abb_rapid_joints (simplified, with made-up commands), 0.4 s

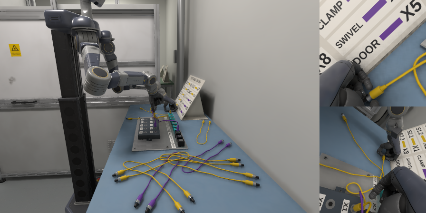R joints 62 56 -104 101 73 -51 -37, 415 -107 102, 5 1 -100, 31 95 2, 11, tips 15 29 124, 15 65 125, 6 44 74, -10 40 66, -21 39 59. L joints 26 17 -40 74 7 -51 6, 545 155 -5, 0 0 -100, -99 13 0, 10, tips 17 -29 106, 18 -64 107, 7 -43 74, -10 -40 66, -22 -39 60. Torso joints 727. Base. Camera 395 -1159 405, 5 96 -26, 100 -5 -1
T_ROB_R: MoveAbsJ [62.4,56.0,-103.9,100.6,73.5,-50.6,-36.6], v10, fine, tool0;
T_ROB_R: g_MoveTo 10.5;
T_ROB_R: Set_thumb [15.0,28.6,124.1];
T_ROB_R: Set_index [15.4,64.7,125.3];
T_ROB_R: Set_middle [6.2,43.5,74.4];
T_ROB_R: Set_ring [-10.2,39.9,65.5];
T_ROB_R: Set_little [-21.3,39.4,59.4];
T_ROB_L: MoveAbsJ [25.9,17.0,-40.0,74.4,7.1,-50.7,6.2], v10, fine, tool0;
T_ROB_L: g_MoveTo 9.6;
T_ROB_L: Set_thumb [17.2,-29.2,106.3];
T_ROB_L: Set_index [17.8,-64.4,107.0];
T_ROB_L: Set_middle [6.5,-43.2,73.8];
T_ROB_L: Set_ring [-9.9,-40.1,65.9];
T_ROB_L: Set_little [-21.5,-38.9,59.8];
Set_torso [727.0];
Set_base [0.0,0.0,0.0];

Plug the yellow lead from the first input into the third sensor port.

T_ROB_R: MoveAbsJ [62.4,56.1,-103.8,100.7,73.7,-50.8,-36.5], v10, fine, tool0;
T_ROB_R: g_MoveTo 9.7;
T_ROB_R: Set_thumb [14.9,29.6,124.1];
T_ROB_R: Set_index [14.5,64.5,125.2];
T_ROB_R: Set_middle [6.1,43.6,74.7];
T_ROB_R: Set_ring [-10.3,39.8,65.4];
T_ROB_R: Set_little [-21.0,39.4,59.5];
T_ROB_L: MoveAbsJ [25.8,17.0,-40.0,73.9,7.0,-50.4,6.2], v10, fine, tool0;
T_ROB_L: g_MoveTo 4.1;
T_ROB_L: Set_thumb [17.2,-33.8,106.1];
T_ROB_L: Set_index [17.8,-61.0,107.9];
T_ROB_L: Set_middle [6.5,-43.2,73.9];
T_ROB_L: Set_ring [-10.0,-40.2,65.3];
T_ROB_L: Set_little [-21.3,-38.9,59.9];
